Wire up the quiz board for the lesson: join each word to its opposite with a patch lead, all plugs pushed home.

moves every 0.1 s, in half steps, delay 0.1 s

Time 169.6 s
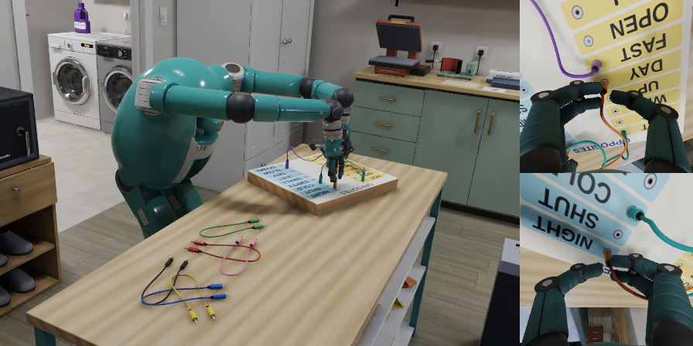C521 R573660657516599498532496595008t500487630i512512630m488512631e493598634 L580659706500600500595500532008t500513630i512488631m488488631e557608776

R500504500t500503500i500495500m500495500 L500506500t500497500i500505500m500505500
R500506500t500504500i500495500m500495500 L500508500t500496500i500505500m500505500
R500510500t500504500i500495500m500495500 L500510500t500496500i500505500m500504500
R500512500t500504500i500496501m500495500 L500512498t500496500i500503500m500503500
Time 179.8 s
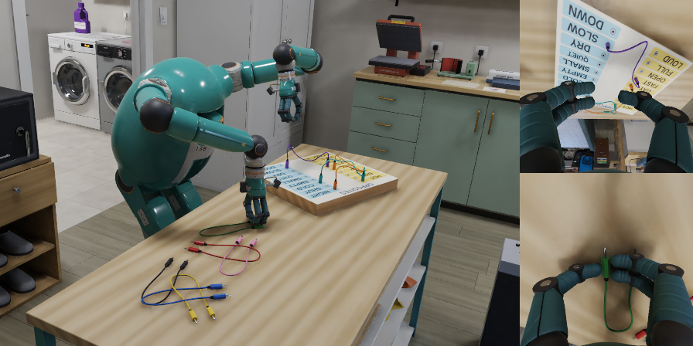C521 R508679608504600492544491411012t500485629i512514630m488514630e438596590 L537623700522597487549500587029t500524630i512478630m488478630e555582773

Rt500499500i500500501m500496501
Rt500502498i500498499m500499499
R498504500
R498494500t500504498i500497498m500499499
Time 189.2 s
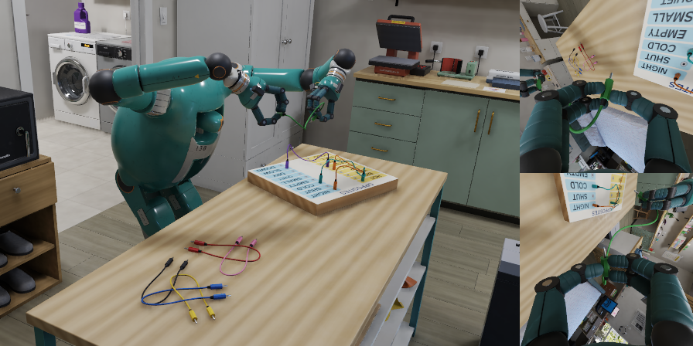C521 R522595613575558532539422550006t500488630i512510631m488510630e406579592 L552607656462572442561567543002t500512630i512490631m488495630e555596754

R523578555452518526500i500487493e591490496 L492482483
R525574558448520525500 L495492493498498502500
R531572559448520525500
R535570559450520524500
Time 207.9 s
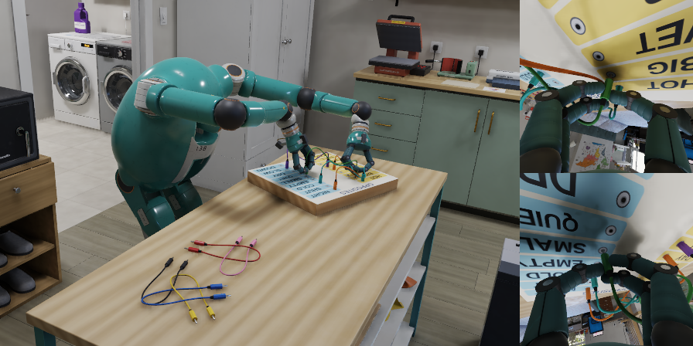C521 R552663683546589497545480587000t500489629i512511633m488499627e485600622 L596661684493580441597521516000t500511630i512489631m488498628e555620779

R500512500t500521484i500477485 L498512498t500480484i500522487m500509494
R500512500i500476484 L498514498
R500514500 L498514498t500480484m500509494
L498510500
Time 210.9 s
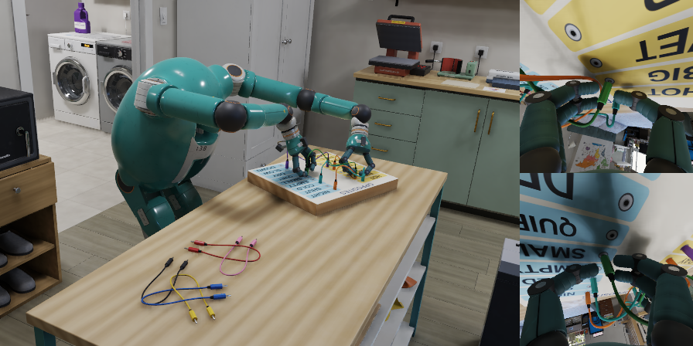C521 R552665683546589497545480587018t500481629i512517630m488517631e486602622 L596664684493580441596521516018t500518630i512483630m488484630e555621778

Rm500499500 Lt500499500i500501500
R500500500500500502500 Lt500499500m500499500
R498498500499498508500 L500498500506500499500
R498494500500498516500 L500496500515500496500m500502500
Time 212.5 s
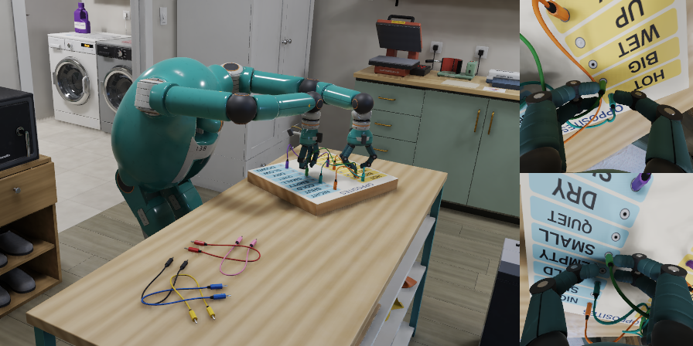C521 R550660683500600500546500589018t500482629i512517631m488517631e493598634 L596658686504600496598497519017t500517630i512483630m488484631e555606752

Lm500499500
hold
Lm500499501
hold
Lm500499501
hold
Rt500503500i500497500m500496500 Lt500497500i500503500m500503500
R500498500t500504500i500495500m500495500 L498502498t500495500i500505500m500505500
R502498498t500504500i500495500m500495500 Lm500505500
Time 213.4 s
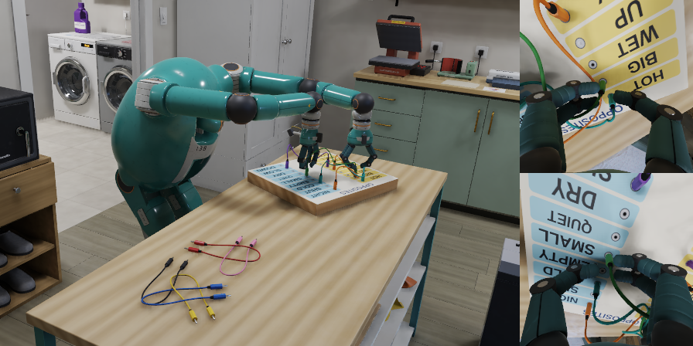C521 R550660683500600500546500589018t500482629i512517631m488517631e493598635 L597658687504600497598497519017t500517630i512483630m488483631e555605751

Rt500504500i500495500m500494500 L498502498t500496500i500505500m500505500
R500502500t500503500i500495500m500494500 Lt500497500i500505500m500505500
R500504502t500503500i500495500m500494500 L500504500t500497500i500505500m500505500
R500506500t500503500i500495500m500494499 L500506500t500497500i500505500m500505500
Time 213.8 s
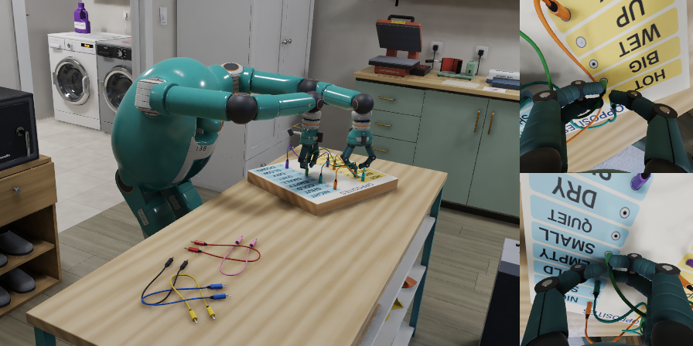C521 R551660683500600500546500589006t500488629i512511631m488510631e493598635 L596659686504600497598497519005t500512630i512490630m488490631e555605751

R500506500t500504500i500495500m500494499 L500506500t500496500i500505500m500505500
R500508500t500504500i500495500m500495500 L500508500t500496500i500505500m500505500
R500510500t500504500i500495500m500495500 L500512500t500496500i500505500m500505500
R500512500t500504500i500495500e500500500 L500518500t500501500i500505500m500504500
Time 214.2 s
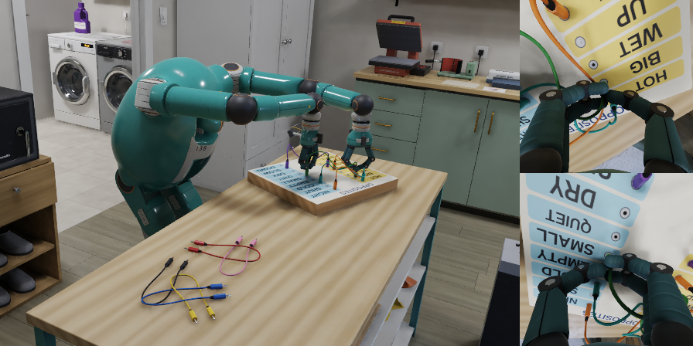C521 R551661683500600500546500589000t500492630i512505631m488504630e493599635 L596660686504600497598497519000t500508630i512495630m488496631e555606751

R500510500t500500499i500499500m500499500 L500526500t500498498i500501499m500501499
Rt500502498i500498499m500498499 L502532500t500496497i500501499m500501499
Rt500503498m500497499 L504534501t500495498
Rm500498499 L502536498
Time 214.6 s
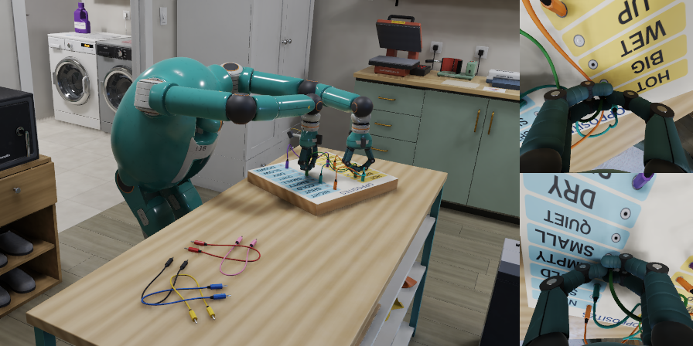C521 R550662683501600500546500589000t500493629i512501630m488501630e493599635 L596661686505600496598496519000t500508629i512500628m488500627e555607751

R502508498 L500536498
R503510496 L499530496
R504512497 L496532499
R504514497 L492532503
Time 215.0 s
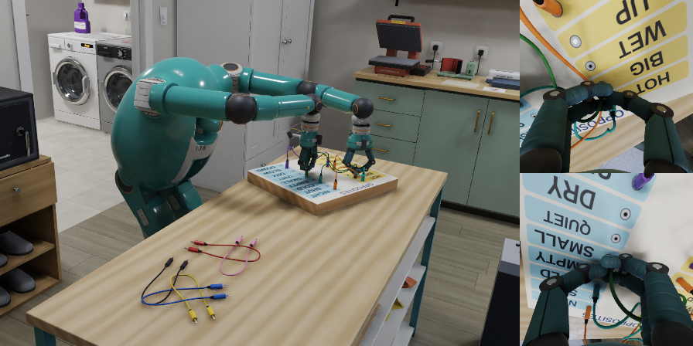C521 R550662683501600500546500589000t500493629i512501630m488501629e493599635 L597662686504600496598496519000t500507628i512500627m488500627e555608751

R502514498i500499500 L492532503504502503500i500499502e499506506
R502516498500500502500
R502520498 L496524499
R503526496t500504499 L498516498
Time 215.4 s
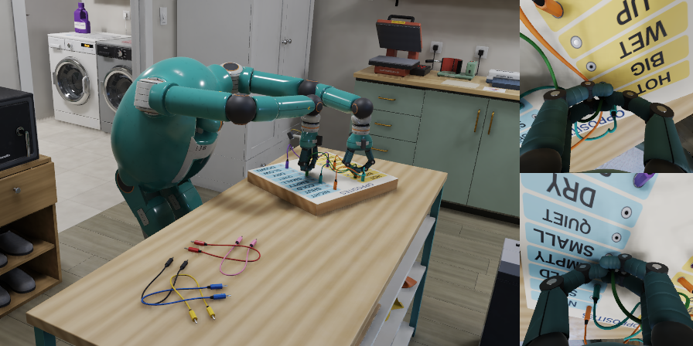C521 R551662683501600500546500589000t500493629i512500628m488500629e493599635 L597663686504600496598496518000t500507628i512500627m488501627e555607751

R503530496i500499501m500499501 L498508498
R502534498t500505498i500499501m500498501 L496500497
R502528500t500503499i500501502m500500502 L496498497m500499502
R500530502 L498496500
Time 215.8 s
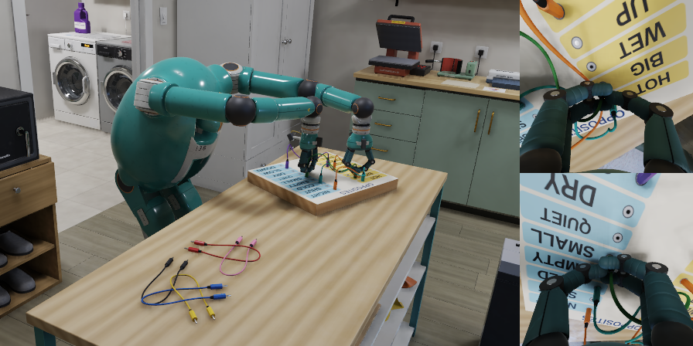C521 R551664683501600500546499589000t500493628i512499627m488499627e493600634 L596662686504600497598497518000t500507629i512499628m488500628e555607751

hold
L498500498i500501500
Lm500501500
Lt500495497i500502499
Lm500501499
R500518502t500500501i500505503m500505503 L500498498500500500500t500499498i500498500m500497500
R500502502t500492502i500515504m500515504 L500496498t500507499i500488501m500487501
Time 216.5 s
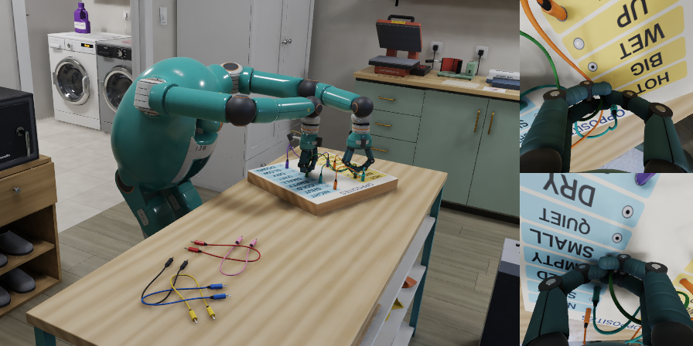C521 R551664683501600500546499589000t500493628i512499627m488498627e493600634 L596661686504600498598497518000t500507630i512498629m488500629e555606751

R500492502t500485502i500520503m500523503 L498490498498500500500t500515500i500484501m500484501
R499484504t500484503 L500486500t500516501i500481501m500480501
R499482504t500490501i500518501m500517501 L500488502m500483501
R500484502i500509501m500508501 L498494500m500486500
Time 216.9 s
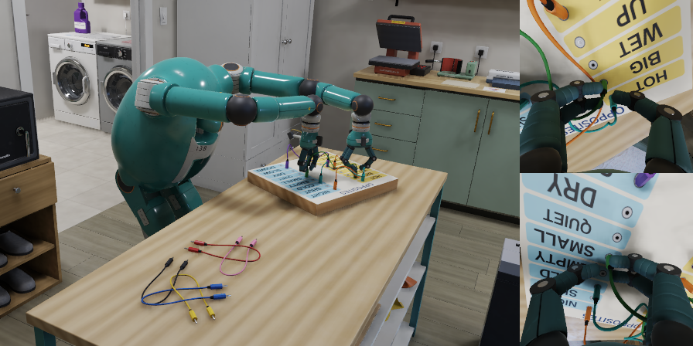C521 R550662683500600500546500589017t500481630i512514630m488516630e493599635 L596659686504600497598496519016t500519630i512485630m488486630e555605752

R500490500t500499499m500503500 L498498498i500497500m500490500
Ri500501500
L500502500
Lm500499501
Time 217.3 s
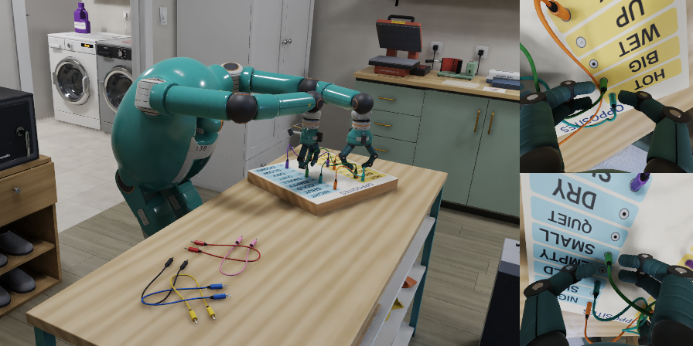C521 R550659683500600500546500589030t500476630i512523631m488523630e493598635 L596658686504600497598497519032t500524630i512478631m488473630e555605752

Lm500500501
Lm500502501
Lm500502500
Lm500503500
Lm500503500
hold
R500502500 Lm500502500
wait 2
R494492501t500503500i500498500m500498500
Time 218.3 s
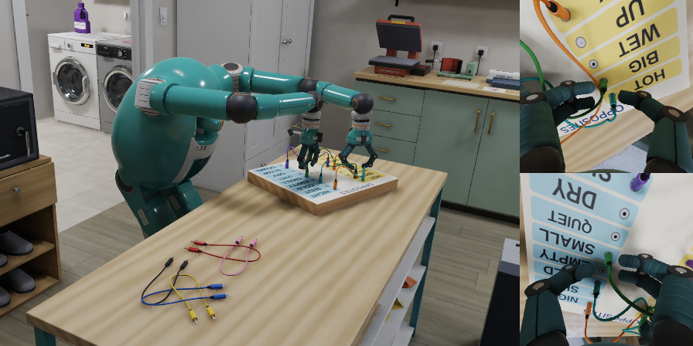C521 R550660683500600500546500589029t500476630i512523630m488523630e493598635 L596658686504600497598497518029t500524630i512477631m488478631e555605752

R484480502t500502499i500499500m500499500 L500500500
R471464494t500504498i500497499m500498499 L497494504
R460454483t500499500i500500501m500500501 L497486510
R454458454t500502499i500498499m500498499e463468443 L491470521500496498500
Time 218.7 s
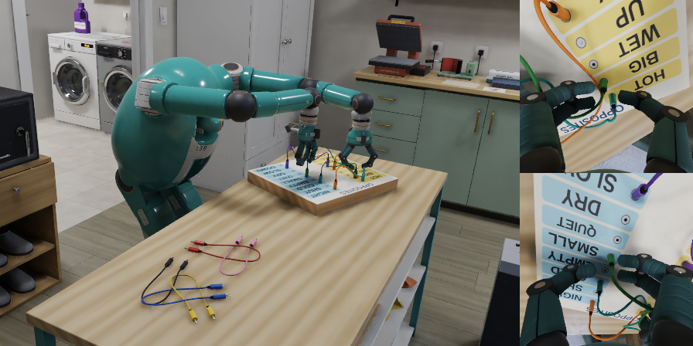C521 R547655683500600500546500589026t500479629i512522630m488522630e491596632 L596658687504600497598497518029t500524630i512477631m488478631e555605752

R451472425500502500500t500503499i500497499m500496499 L486456532500492498500
R454490407500512500500t500499500i500499500m500499500 L475444537498484498500
R457508399500522500500t500501500i500498500m500498500 L465438538494474497500
R457518398500530500500t500499501i500500501m500500501 L455438536493464495500
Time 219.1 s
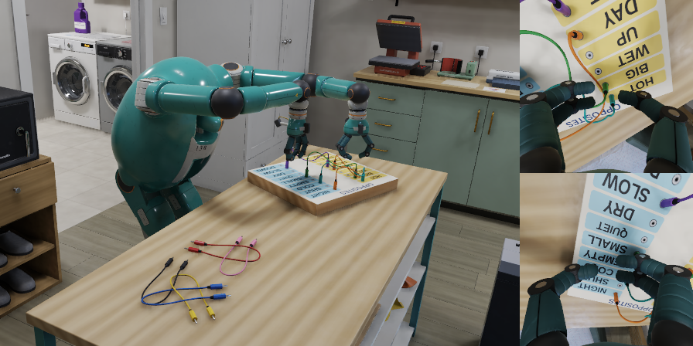C521 R537649668501600500549500587022t500481628i512519629m488519630e481591617 L593649693506600497597495525029t500524630i512477631m488478631e557601761

R457524399500536500500t500502500i500498500m500498500e428506434 L445442531493460495500
R453526401500540498500t500500501i500499500m500499500e425502440 L438448524493456495500e498472548
R450524405500544498500i500500501m500500501e420502445 L433452515491454495500
R448520404500546498500t500499501e418502451 L429458507489454494500
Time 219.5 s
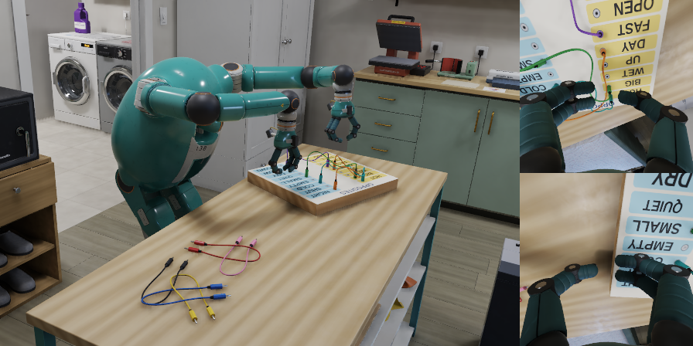C521 R528653646502600500570499571021t500481629i512519630m488519630e465593602 L581636699512599493585493552029t500524630i512477631m488478631e557596774

R448516404501548496500m500501500e413500456 L425464500488456496500
R448512404501550496500e416496465 L422470494488458496500
R448508402501550496500 L417472487488462496500
R450508403500550498500 L415478485490468499500
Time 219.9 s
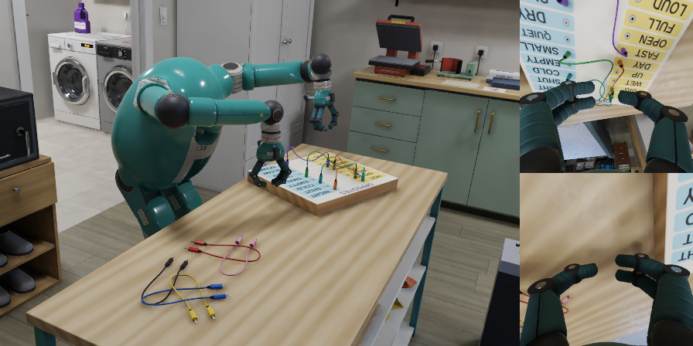C521 R518657628504600499589497546022t500480630i512519631m488519631e447592593 L568629700518598490566495575029t500524630i512477631m488478631e556591778

R455506399501550496500 L415478485492476499500
R457510401503546496500 L420480492496486499500e495464477
R458512402503544496500 L429482501e492456485
R462514404502540498500 L442486511e494468497
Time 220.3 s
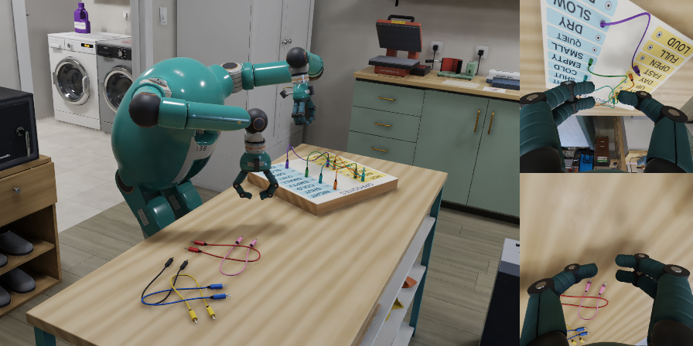C521 R508658606507600498599494510022t500480630i512519631m488519630e430592589 L549624697523596487549500587029t500524630i512477631m488478631e556587773

R467520411500534498500 L458494515e498490502
R474526424500526498500 L476502513e500500502
R478528437500520498500 L489506507e500502502
R484534455500514500500 L498508502
